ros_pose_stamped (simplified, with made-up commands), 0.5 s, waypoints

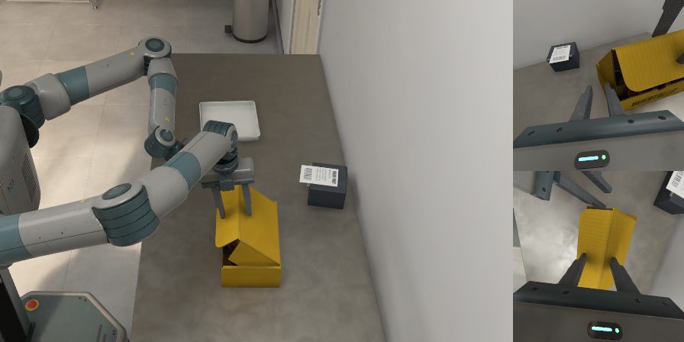R 663 -4 175, 16 0 -99, 99 1 16, 59. L 663 142 100, 82 -17 -55, -20 -98 0, 29. Base. Camera 657 -1040 1316, 4 72 -69, 100 -1 4
right_pose: {position: {x: 0.6633, y: -0.0037, z: 0.1753}, orientation: {x: 0.700, y: 0.709, z: 0.058, w: 0.059}}
right_gripper: {position: 0.0585}
left_pose: {position: {x: 0.6629, y: 0.1423, z: 0.1000}, orientation: {x: 0.876, y: -0.086, z: 0.472, w: 0.049}}
left_gripper: {position: 0.0294}
base: {forward: 0.0000, left: 0.0000, turn_left: 0.000}

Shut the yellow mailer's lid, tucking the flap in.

right_pose: {position: {x: 0.6710, y: -0.0042, z: 0.1352}, orientation: {x: 0.695, y: 0.704, z: 0.104, w: 0.102}}
right_gripper: {position: 0.0584}
left_pose: {position: {x: 0.6629, y: 0.1430, z: 0.0911}, orientation: {x: 0.880, y: -0.087, z: 0.465, w: 0.046}}
left_gripper: {position: 0.0298}
